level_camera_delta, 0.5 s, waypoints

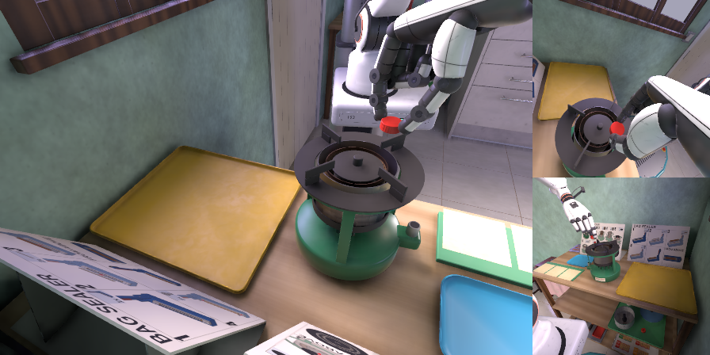R 180 234 401, -22 97 -12, -52 -1 85, 13, tips 22 43 176, 22 91 177, 9 64 89, -15 61 80, -31 59 73. Base. Camera 527, -4 65 76, 100 6 0

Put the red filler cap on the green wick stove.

R604555447499530498487t501508498i501492498m500500500r500501500l501500501 B500500500
